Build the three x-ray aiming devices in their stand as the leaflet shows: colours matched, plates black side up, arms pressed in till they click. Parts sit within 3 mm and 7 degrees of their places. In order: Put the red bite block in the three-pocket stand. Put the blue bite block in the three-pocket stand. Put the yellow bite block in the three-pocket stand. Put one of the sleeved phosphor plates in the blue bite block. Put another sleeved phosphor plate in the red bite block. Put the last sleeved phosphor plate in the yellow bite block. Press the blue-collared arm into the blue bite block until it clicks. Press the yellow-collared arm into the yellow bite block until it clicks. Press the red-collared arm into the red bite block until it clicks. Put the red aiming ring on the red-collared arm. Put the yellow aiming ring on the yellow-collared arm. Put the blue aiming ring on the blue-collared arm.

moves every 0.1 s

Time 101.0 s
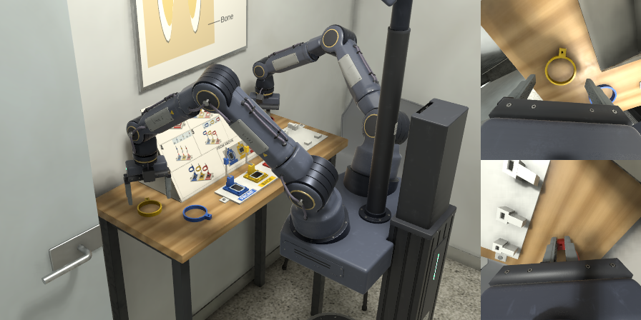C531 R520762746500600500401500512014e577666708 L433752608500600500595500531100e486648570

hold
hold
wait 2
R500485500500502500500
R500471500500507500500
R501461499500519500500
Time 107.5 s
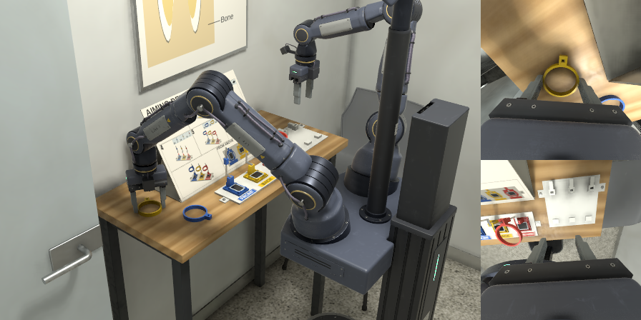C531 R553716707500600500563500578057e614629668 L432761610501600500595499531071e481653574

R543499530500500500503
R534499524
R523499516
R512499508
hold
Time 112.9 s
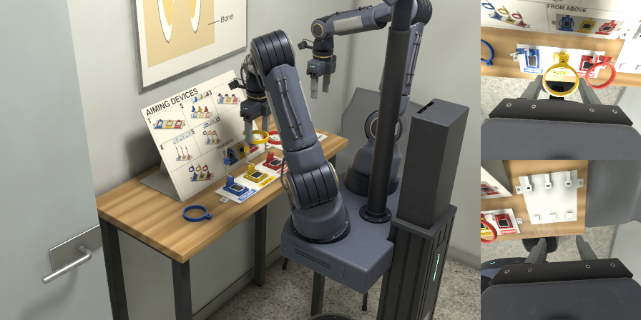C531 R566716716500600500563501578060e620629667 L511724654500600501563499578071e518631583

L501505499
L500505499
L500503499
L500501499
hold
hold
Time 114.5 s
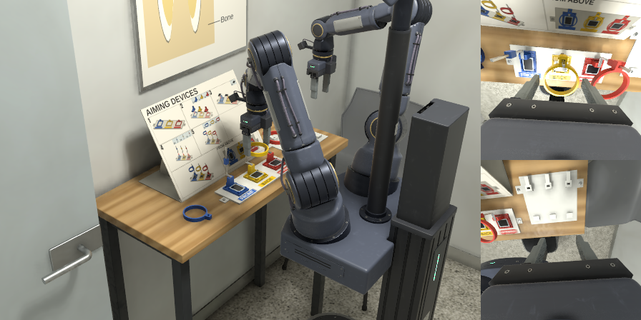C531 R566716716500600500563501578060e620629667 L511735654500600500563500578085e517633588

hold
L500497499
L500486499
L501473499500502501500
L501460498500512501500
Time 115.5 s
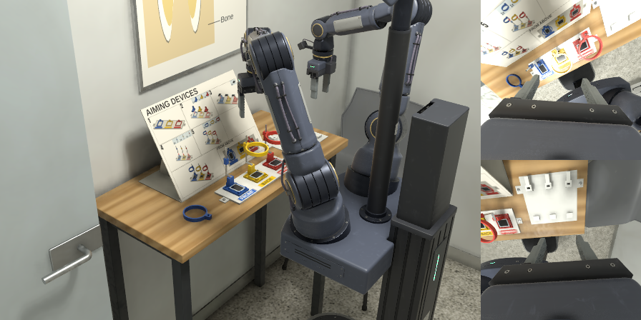C531 R566716716500600500563501578060e620629667 L511703653500600501598500522085e517630576

L492481487499537500500
L489494483500537500492
L486505478500538500500
L483514474500536500487
L480523470500536500500
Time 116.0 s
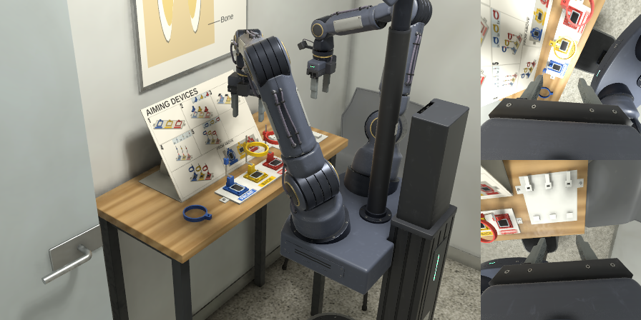C531 R566716716500600500563501578060e620629667 L503704642501600500589500454071e514630567

L479530467500537500493
L477536465500538500500
L475540463500538500494
L475541463500537500500
L474543461500538501493
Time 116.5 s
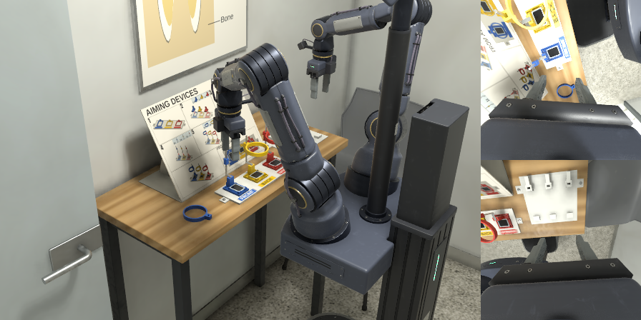C531 R565716716500600500563501578060e620629667 L490725622501600500538499407051e512631557

L474543461500537501500
L475543461500537500494
L476541464500536500500
L477538466500535501497
L482531472500528501500
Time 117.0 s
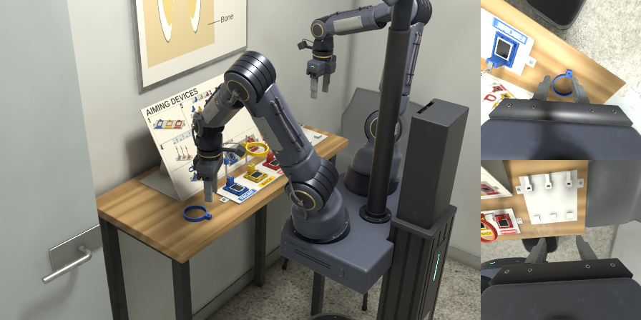C531 R565716716500600500563501578060e620629667 L477748603501600499472499404042e505634554

L488521480500519500500
L494510490500510500500
hold
hold
hold
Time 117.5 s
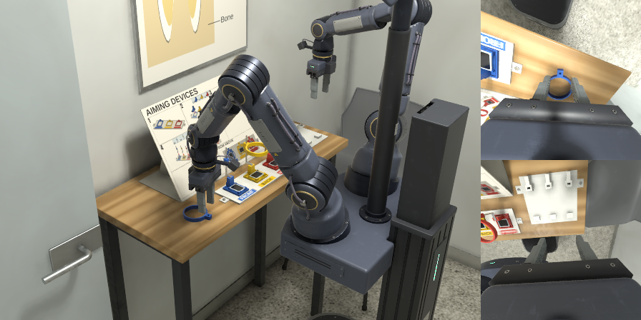C531 R565716716500600500563500578060e620629667 L475752599501600499460500408042e502636553

hold
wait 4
L504509498501500500487
L507519497501500500485
L506522498
L503518500
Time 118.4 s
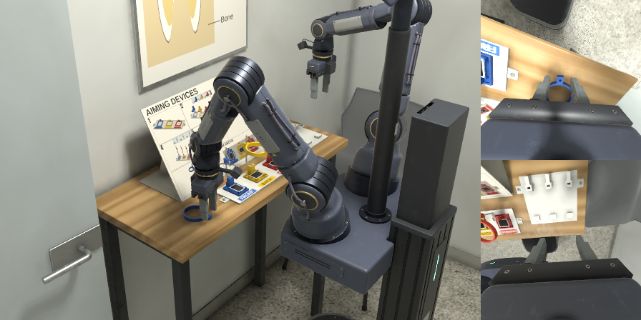C531 R565716716500600500563500578060e620629667 L476759599501600500460500408036e498638556

L502510499
L501503499500500501500
hold
L500499500500500500473
hold
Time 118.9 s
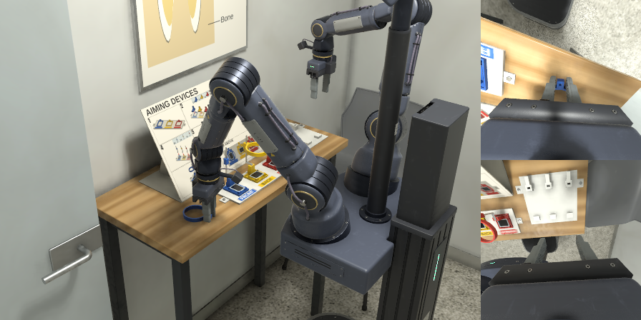C531 R565716716500600500563500578060e620629667 L477762599500600500460500408013e496639557

L501500499
hold
hold
hold
L501488499500497500500
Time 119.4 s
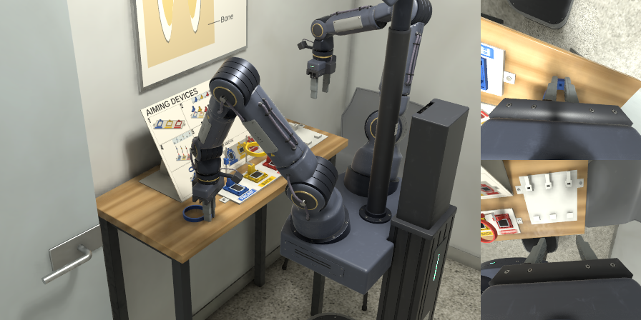C531 R565716716500600500563500578060e620629667 L477761598500600500461500408013e496639557

L501476499500492500500
L500473500500481500500
L500477500500471500500
L500480500500466500500
L501480501500464500500
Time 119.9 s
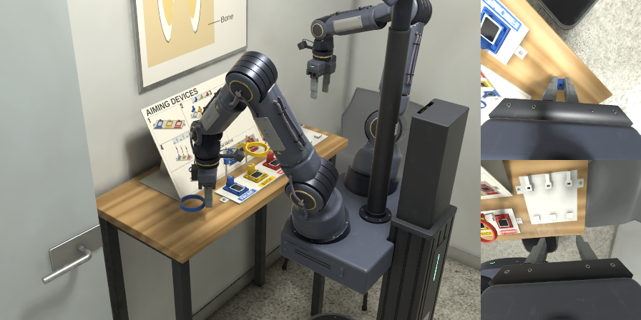C531 R565716716500600500563500578060e620629667 L477748599500600500507500400013e506634553

L502481504500464500500
L502483506500465500500
L503484510500464500500
L505484514500464500500
L505484518500464500500
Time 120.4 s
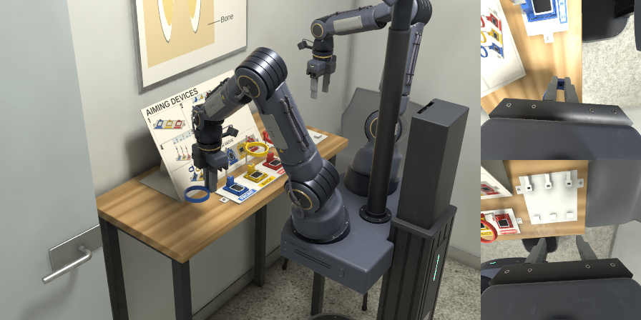C531 R565716716500600500563500578060e620629667 L478739604500600500568500427013e511632552

L506485520500464499500
L507487523500464499500
L507487525500463500500
L507486527500463500500
L508487527500464500500
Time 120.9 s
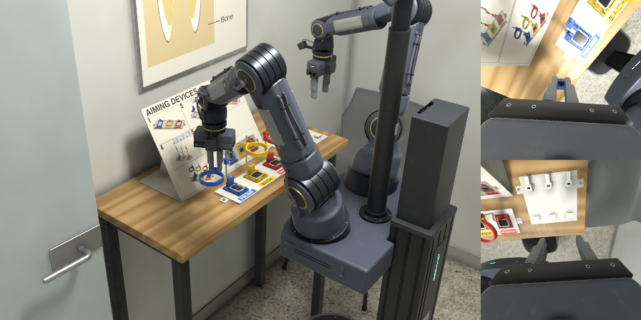C531 R565716716500600500563500578060e620629667 L481732618501600500599499486013e511631558

L508488527500465500500
L508487528501464500500
L508487528501464500500
L508487528500463500500
L507488526500465500500
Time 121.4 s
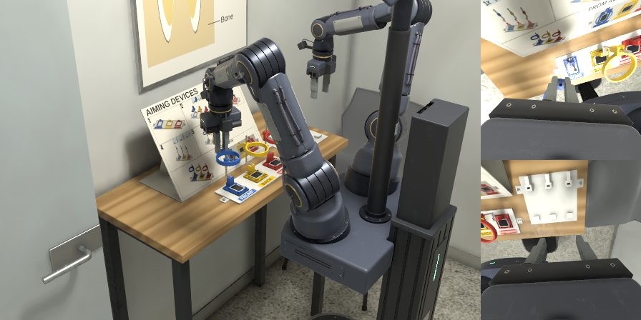C531 R566716716500600500563500578060e620629667 L485726632500600500589500546013e511631567

L507489525500468500500
L506494519500475500500
L504500512500483500500
L501502505501491500500
hold
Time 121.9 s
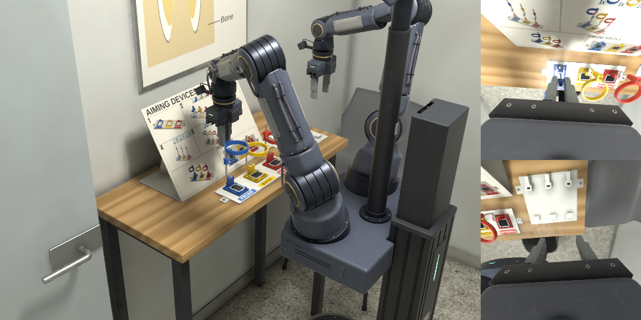C531 R566716716500600500563501578060e620629667 L487724642500600500563500578013e512632575

hold
L501499499
hold
hold
hold
L501499499
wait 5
L501500499
L501502499
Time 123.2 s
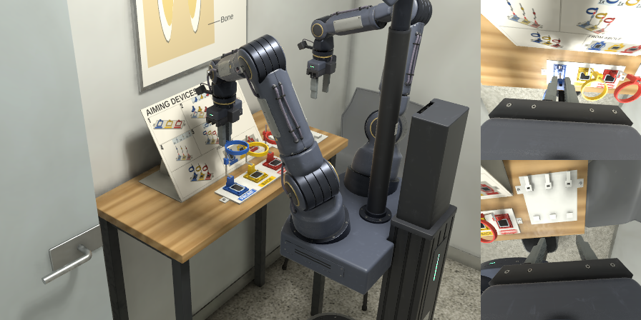C531 R566716716500600500563501578060e620629667 L487724642500600501563499578013e512632575

L501504499
L500505499
L500505499
L500505499
L501504498
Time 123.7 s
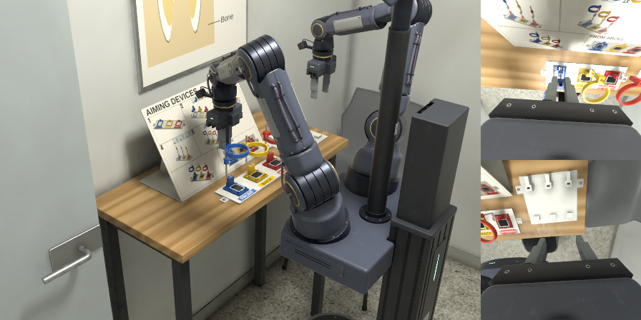C531 R566716716500600500563501578060e620629667 L487727642500600501563499577013e511632576

hold
hold
hold
L500506500
L500513500
L500516499
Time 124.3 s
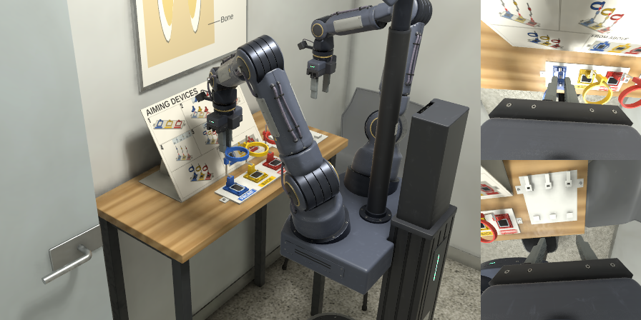C531 R566716716500600500563501578060e620629667 L487730642500600500563499577013e511633577

L500514499
L501511498
L501507499500500500514
L500502499
hold
